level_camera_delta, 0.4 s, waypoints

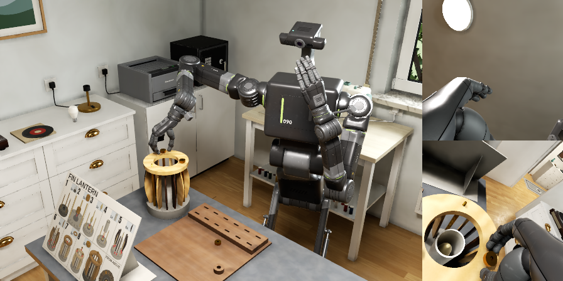R -197 807 1560, 0 100 1, -93 1 -36, 32, tips 15 23 124, 23 70 125, 7 71 125, -10 40 64, -22 39 59. L 328 431 1434, -34 -53 78, 21 76 61, 96, tips 15 12 123, 21 -106 124, 4 -106 125, -13 -107 122, -28 -104 102. Base. Camera 1885, 0 44 90, 100 0 0

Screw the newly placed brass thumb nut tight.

R500499502499422499501t500500500i501500500m500500500r500500501l500500501 L500500501500500500500 B500500500
